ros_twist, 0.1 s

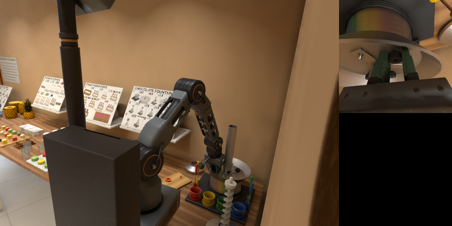R 517 -169 135, 30 -9 -95, 29 96 0, 24. Base. Camera -481 -359 727, 86 42 -28, 44 -90 4

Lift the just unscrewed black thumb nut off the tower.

twist: {linear: {x: 0.000, y: 0.000, z: 0.000}, angular: {x: 0.00, y: 0.00, z: 0.00}}
gripper: {position: 0.035}
cmd_vel: {linear: {x: 0.000, y: 0.000}, angular: {z: 0.00}}
